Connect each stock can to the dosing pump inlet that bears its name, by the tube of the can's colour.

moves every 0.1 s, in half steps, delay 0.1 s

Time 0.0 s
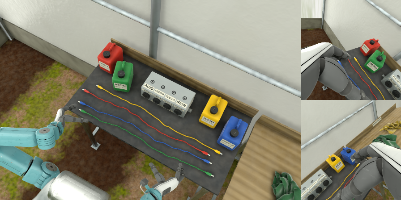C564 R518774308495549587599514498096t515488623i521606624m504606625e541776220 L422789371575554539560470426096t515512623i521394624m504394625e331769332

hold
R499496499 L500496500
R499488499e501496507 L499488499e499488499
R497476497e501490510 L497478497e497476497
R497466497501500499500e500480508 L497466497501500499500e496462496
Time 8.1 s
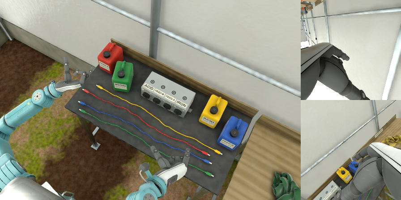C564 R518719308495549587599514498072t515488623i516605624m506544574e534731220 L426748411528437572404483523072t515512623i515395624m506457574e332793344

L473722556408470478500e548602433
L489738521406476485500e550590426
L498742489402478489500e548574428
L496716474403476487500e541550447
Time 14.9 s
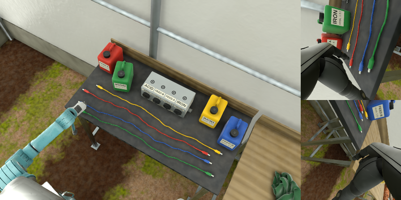C564 R542851268527586456568516572072t515488623i516605624m506544574e500824203 L402853407461584537431500427072t515512623i515395624m506457574e351823324

R500500500
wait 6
Rt500505501i500490501 Lt500495502i500511502
R500498500t500511501 L500500500501500501500t500489501i500516500
R500498500499500499500t500508501i500491501 Lt500488501i500516497
Rt500506500i500496500 Lt500488500i500512490
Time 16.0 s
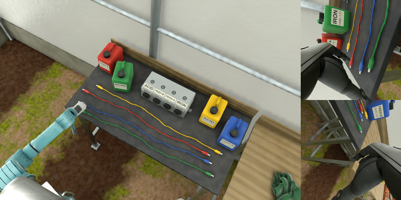C564 R542851268527586456568516572063t515493624i516597625m506544574e500824203 L402853407460584537431500427063t515509624i515404625m506457574e351823324

Rt500504501i500494501 Li501511483
Rt500514501i500484501m500500498 Lt500496499i501511486
Rt500502500i499500500m500499500 Lt500500497i501510492
Rm500500501 Lt500496494i501510498
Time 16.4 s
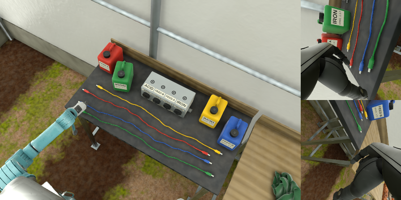C564 R542850268528585456568515572050t515501625i516589626m506544574e500823203 L402853407460584538431500427042t515496625i516422610m506457574e351823324

Rm500500501 Lt500490486i500505500
Lt500488484i500505500 B501500500
Lt500490487i500503500 B507498503
Lt501491493 B518495509
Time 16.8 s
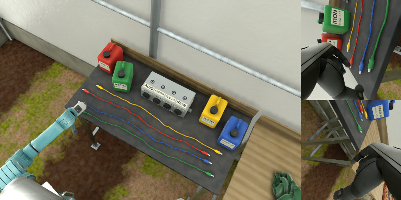C564 R542850268528585456568515572052t515501624i515593625m506544574e500823203 L402853407460584538431500427028t516486613i517430608m506457574e351823324

Lt501492498 B530492514
Lt501497499i501503499 B540490518
Lt501490497i502512495m500500498 B549488522
Lt500499500i500499500m500500501 B556486526
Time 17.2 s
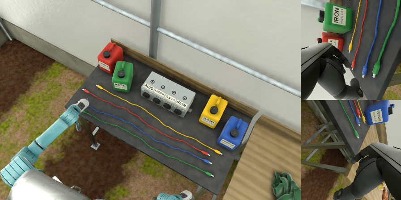C564 R551850280529585457565515574053t515500624i515593625m506544574e511823214 L406853413459584536434500425018t517477607i517433608m506457574e359823328

Lt500498499i499500500m500500501 B560485528
Lt500501501i499493502 B561485529
B560485528
B557486526
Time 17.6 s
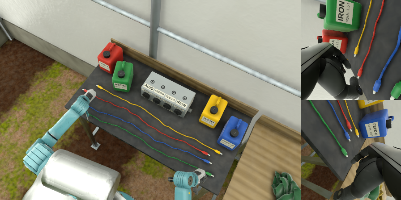C564 R570851307533585459558516580053t515500624i515593625m506544574e536823237 L414853427456584533441500419014t517474606i518435607m506457574e374823339

Li500499501 B551488524
B543489521
B534491516
B524494511
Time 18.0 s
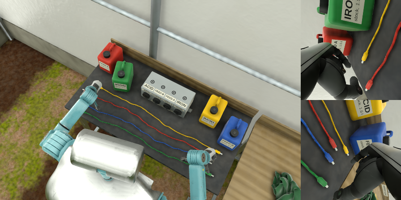C564 R585851332536585462552516584053t515500624i515593625m506544574e556823260 L420853440453584529447500415015t517474606i517432608m506457574e387823349

B512497505
hold
hold
hold
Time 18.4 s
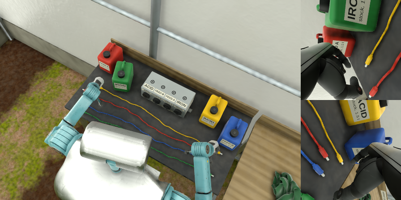C564 R588851339536585462551516585053t515500624i515593625m506544574e561823267 L422853444453584528449500414015t517474606i517432608m506457574e390823352

hold
hold
hold
R501500501
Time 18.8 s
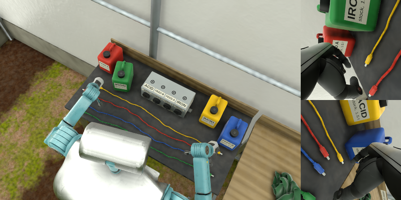C564 R588850339537585463551516585053t515500624i515593625m506544574e561823266 L422853444453584528449500414015t517474606i517432608m506457574e390823352

R508502509
R513504518
R518508527
R522512531
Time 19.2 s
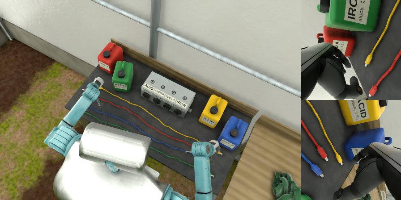C564 R590851340537585463551516585053t515500624i515593625m506544574e561823268 L422853444453584528449500414015t517474606i517432608m506457574e390823352

R520522525
R513534518
R505542509501500501500
R501544501
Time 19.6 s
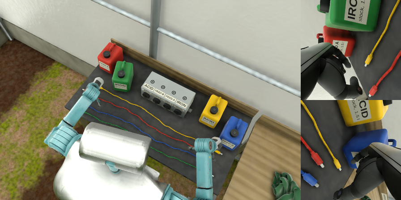C564 R594855346536585462551516585053t515500624i515593625m506544574e562823272 L422853444453584528449500414015t517474606i517432608m506457574e390823352

R500540500
R500534500
R500526500
R500520497
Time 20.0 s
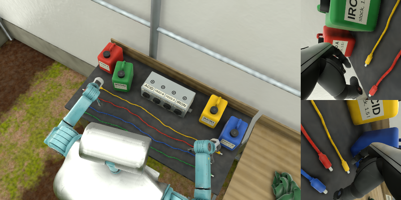C564 R594864346536586463551516585053t515500624i515593625m506544574e560824271 L422853444453584528449500414015t517474606i517432608m506457574e390823352

R495510491
R491504484
R488500481
R488498481
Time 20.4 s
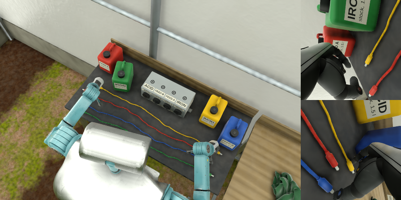C564 R593866344536586463551516585053t515500624i515593625m506544574e559825269 L422853444453584528449500414015t517474606i517432608m506457574e390823352

R488500481
R491498481
R495492491
R501484501
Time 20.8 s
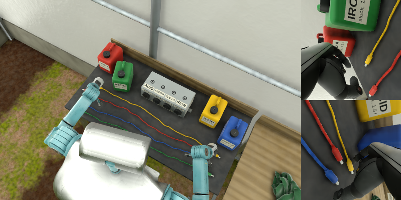C564 R590866340536586463551515585053t515500624i515593625m506544574e558825265 L422853444453584528449500414015t517474606i517432608m506457574e390823352

R502476506
R503472503
R500480500
hold
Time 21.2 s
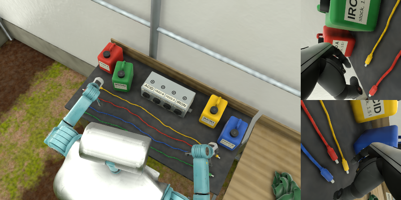C564 R591862341536586463551516585053t515500624i515593625m506544574e559825266 L422853444453584528449500414015t517474606i517432608m506457574e390823352

R500500500
hold
hold
R503500503t500504499i501494495 L503504503
R505500506501502499500t500508494i500488487 L505508509
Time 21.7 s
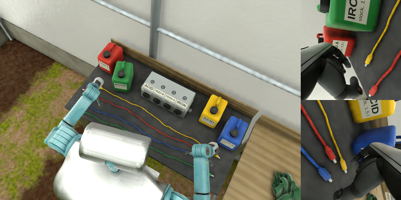C564 R591861341536586463551516585053t515500624i515593625m506544574e559825266 L422853444453584528449500414015t517474606i517432608m506457574e390823352

R509502510503504497500t500512487i501487483 L509512513499500499500
R511502512504506496500t500511484i501490487 L510514515
R509502513504506496500t501509487i502490494 L512516516499500499500
R509504513504506496500t501511493i501490499 L512516516
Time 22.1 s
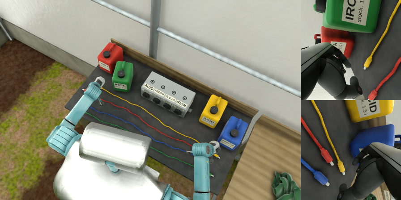C564 R593861343536586463554513583031t516514611i516577608m506544574e559825268 L424856446453584527449500414015t517474606i517432608m506457574e392823354

R509508510506506498500t501510497i501495499 L510516515500500497500
R507514507506506498500t500505499i500496500 L510516515
R504516504504506496500 L509518513499500499500
R501516501504508496500i500498500 L509520513499500499500
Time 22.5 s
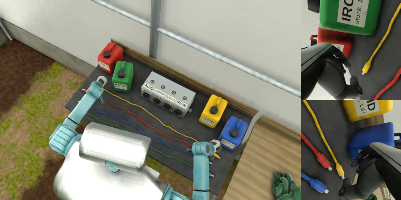C564 R594863345537586465558508581018t517524606i517569608m506544574e558825270 L426859450454585527449500414015t517474606i517432608m506457574e395823356

R501516501506508495500t501500500 L508520512497500497500
R501518501506506495500t501503500 L508522509
R501518501504506496500t500501499i500497499 L505522506500500497500
R501516501506506498500t500508497i501491496m500500498 L504524504
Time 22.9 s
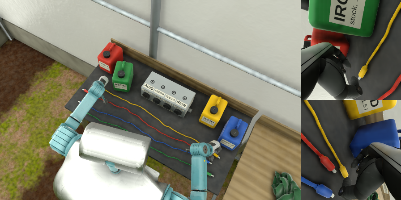C564 R595867345538586466562503578016t517524606i517568608m506544574e556826270 L428864452456586526449500414015t517474606i517432608m506457574e398823358

R501516501504504499500t500501500i500498500m501500500 L501526504499502499500
R503516503503504497500t500501501i499502501m500500501 L501524501499502499500
R503516503i499505502 L500522500
R503514503 L500520500
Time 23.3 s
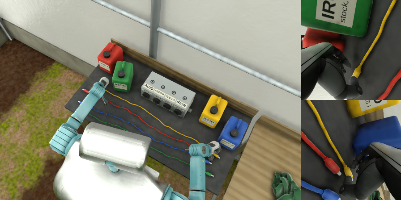C564 R595870346538586467565501576012t517527606i517566607m506543574e554827270 L428869453457586526449500414015t517474606i517432608m506457574e399824358

R503510503 L500516500
R501508501 L500512500
R501506501 L500510500
L500508500
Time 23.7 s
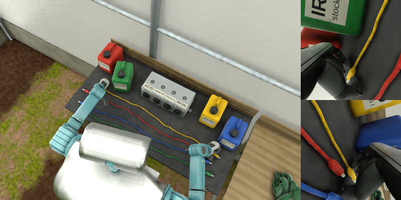C564 R596872346538586467565500576014t517527606i517567607m506543575e553827271 L428872453457586526448500414015t517474606i517432608m506457574e400824358

R500504500
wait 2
Rt501505500i501496501 Lt500495500i500505500
hold
Ri501495500 Lt501496500
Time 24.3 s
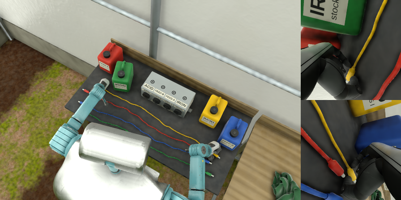C564 R596872346538586468565500576011t517528606i518566608m506543575e553827271 L428872453457586526449500414012t517472606i517434607m506457574e400824358

Ri500495500 Lt501498500i501504501
Rt500501500i500495500 Li501504501
Rt500501500i500496500 Lt500498500i500504500
Rt500502500i501496500 Lt500497500i500505500
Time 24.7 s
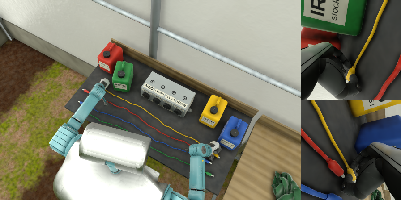C564 R596872346538586468565500576005t518532606i518561607m506543575e553827271 L428872453457586526448500414006t518469606i518438608m506457574e401824358

Rt500503500i500496500 Lt500497500i500505500
Rt500499500i500500501 Lt500497500
Rt500503498i500497498m500500498 Lt500499499i500501499
Rt501507496i501493496m500500497 Lt501495497i501505497m500500497
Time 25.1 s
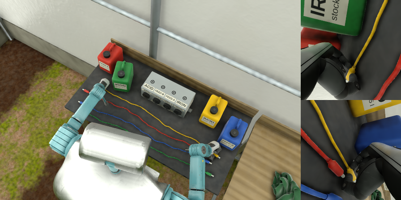C564 R596872346538586468565500576004t517533606i518559608m506543575e553827271 L429872453457586526448500414003t517467607i518441608m506457574e401824358

Rt502511495i502491495m500500497 Lt502491495i502509495
Rm500500497 Li502509495m500500497
Ri502490495m500500497 Lt501490495i502511495m500500497
Rt501510495m500500497 Lm500500497
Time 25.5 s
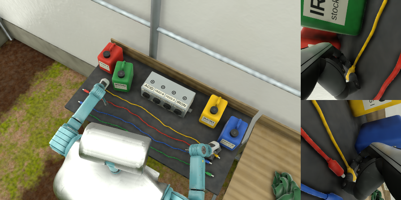C564 R596872346538586467565500576002t518534605i519559607m506544571e553827271 L428872453457586526449500414002t518466605i519441607m506457571e400824358

Rm500500497 Lm500500497
Rm500500497 Lm500500497
hold
Ri502489495m500500497 Lm500500497
L499504499
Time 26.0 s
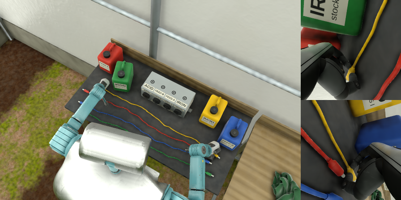C564 R596872346538586467565500576002t518534606i519559607m506544567e553827271 L428872453457586526448500414002t518466606i518442607m506457567e401824358

R499494499 L499494499m500500497
R499482499501500501500m500501498 L499480499499498499500
R496464496507502505500t501508496i501491495e511496488 L500458500500496492500t501491496i502509495m500499498
R491452490512504508500t500505498i500494497m500501498 L503442503500494484500t500495498i501506497
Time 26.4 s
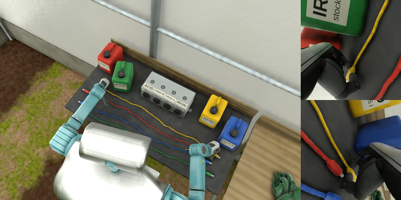C564 R595871346538587468565500576001t518534606i519558608m506544564e554827271 L428870453457587525449500414002t518466606i518442608m506457564e400824358

R483444483519506512500t500503499i500496498 L504430504499490477500t500496498i501505498m500498499
R473440479525508516500 L505420506498488470500
R469438474526510517500t500504498i501495497 L508416506499486466500
R466440471527510519500t500506497i501494496 L510416505499486466500
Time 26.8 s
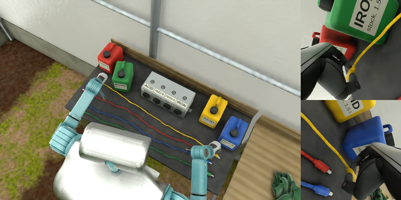C564 R592860344530593479568495573002t518534606i518558608m506545563e554827264 L430857453470593522455507411003t518466606i519442608m506455563e398823359

R466444474529510520500t500507497i501493496 L512418505498486464500
R467444481530510519500t501508496i502492495 L515422505498486464500
R472444496530510519500t501509496i502491495 L524430503499484463500
R477446510529508520500t501510495i502490494 L535436501499484463500
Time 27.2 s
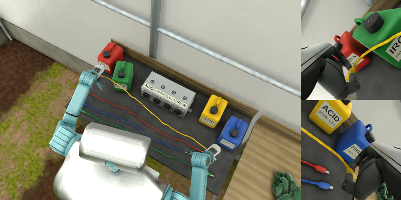C564 R584847339516599498574490567002t518534606i518558607m506545563e550828256 L433839454492598519467516407003t518466606i519442608m506455563e399822362

R484452525529508520500t500508496i501491495 L546448497498486464500
R492456536530510519500t500505498i501494497e492506524 L551458495498486464500
R499462544530510519500t500504499i501495498 L557470492498486464500
R504468547530510519500 L561480491498486464500
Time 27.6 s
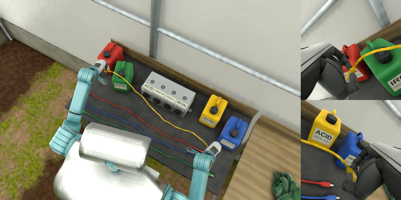C564 R580837345502598519580487559002t518534606i518558607m506545563e547829259 L443828453517597518482521404003t518466606i519442608m506455563e407823363

R507474550530510519500 L564488488499486463500
R508476551530510519500t500504498 L566494487499484463500e543516476
R507478553531508520500e491504529 L566500487499484463500e521512476
R508480551531508520500e506498519 L566504487499486463500e507510478
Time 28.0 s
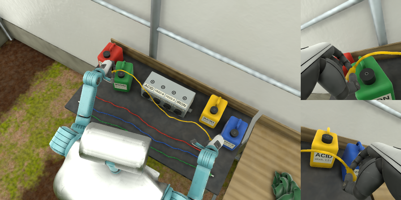C564 R581830356492591540585486550003t518534606i518558608m506545563e544830266 L457824451540590520499522402003t518466606i519442608m506455563e417826360

R510480553530510519500e506498519 L567506486498486464500e504510478
R511482554530510519500e507498520 L569506484498486464500e507510478
R508482557530510519500e507496520 L570506486499486463500e511510477
R508482557530510519500i501495497e510496520 L572508484499486463500e517508474
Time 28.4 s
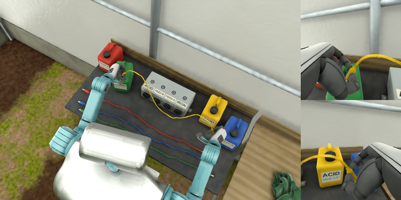C564 R582826368483578560590488541002t518534606i518558608m506545563e546830271 L472825448559577524515519403003t518466606i519442608m506455563e418828355

R511480560530510519500e507494523 L575506485499486463500e524508476
R512484562530510519500e508494527 L579508486499486463500e531506478
R513488566530510519500e512492529 L581512489499486463500e535504482
R514492570532510517500t501505498i501494497e514490531 L584516492498486464500e539502487
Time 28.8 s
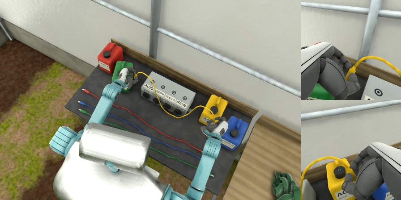C564 R584821381478561576594493533002t517534606i519558608m506545563e548829276 L488825445575559530529512405003t518466606i519442608m506455563e423830350

R517500570529508517500i501495497e509490535 L582522502498486464500e543498494
R520510565525508516500t501506497i501494496e509490535 L574528511499488469500e545494500
R520518552516506509500t501507497i501493496e515488526 L553532520498492480500e533492513
R516524536510502505500t501508496i502492495e520488517 L533530525499496490500e517490522
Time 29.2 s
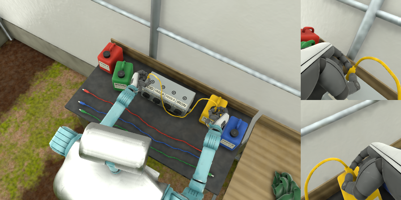C564 R588820396477541588597499526002t518534606i519558608m506545563e551827283 L506829445584540537540502408003t518466606i519442608m506455563e432829348

R512516519t501509496i502491495e515492508 L513518518e507492517
Rt501506498i501494497e505496503 L504506507e501498507
R500500500t500503499i500495497
hold
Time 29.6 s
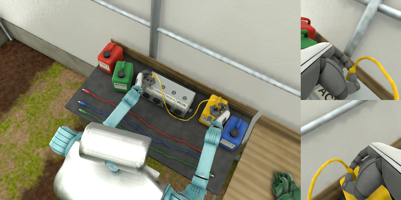C564 R591823401477537590597500525002t518534606i519558608m506545563e554825286 L510833449585537538541500409003t518466606i519442608m506455563e435828352

hold
hold
hold
hold
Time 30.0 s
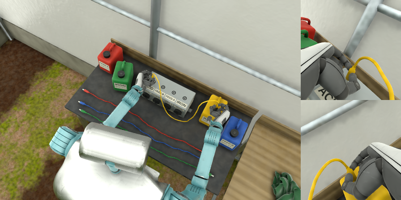C564 R591824401477537590597500525002t517534606i518558608m506545563e553825286 L510833449585537538541500409003t518466606i519442608m506455563e434828352

hold
hold
hold
hold
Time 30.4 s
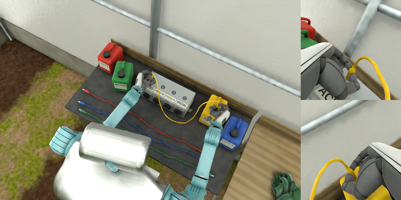C564 R591824401477537590597500525002t517534606i518558608m506545563e553825286 L510833449585537538541500409003t518466606i519442608m506455563e434828352

hold
R500504500497502497500 L500506500497500505500t501497499i501505496
R500508500496502496500 L499512499495500512500e492496512
R500512500495500497500 L500512500495500512500e489496518
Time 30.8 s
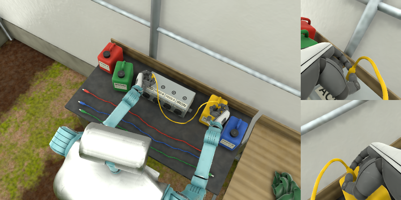C564 R591824401478538590597499524002t517534606i518558608m506545563e553825286 L510834449584539538541500409003t518466606i519442607m506455563e434828352

R500512500496500498500 L500512500495498510500e491496516
R500510500 L501512499e492498512
R500510500 L500510500500500503500e490498509
R500510500 L500510500e491498508
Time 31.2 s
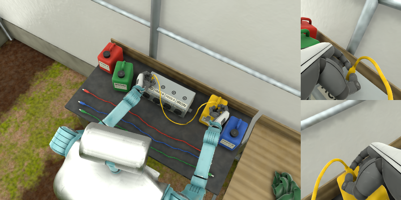C564 R591827401478540589597498524002t517534606i518558608m506545563e553825286 L510837448581545537542500409003t518466606i519442607m506455563e432827355

R500508500 L500508500e491498508
R500510500 L500510500e490498506
R500510500 L500510500e491498508
hold
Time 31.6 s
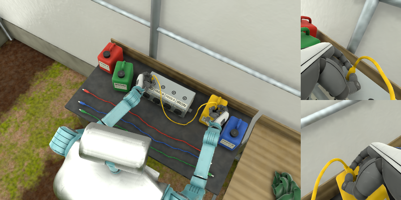C564 R591828401478540589597498524003t518534606i518558608m506545563e552825286 L510838449581545537542501409003t519466606i519442607m506455563e430827357

Rt501505498i501494497 L500506500t500495498i501506497
Rt501506497i502493496 Lt500494498i501507497
Rt501507497i502492496 Lt499492497i501508496
Rt501508497i502491495 Lt500491496i502509495
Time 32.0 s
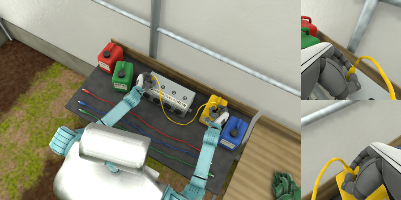C564 R591829401478540589597498524002t519534606i519558607m506545563e552825286 L510839449581545537542501409003t519466606i519442607m506455563e430827357

R500506500t501516492i502485490m500500501 L501508499t501484492i503516491m500501501
R499512501499500499500t502525484i504478482 L501514499t503475484i505523483e497500503
R499516501t503527482i505476480 L501518501500500503500t503473482i505524481m500500501e494498505
R500520503499500499500i505475479 L503522500t503473481i505525480e495498507
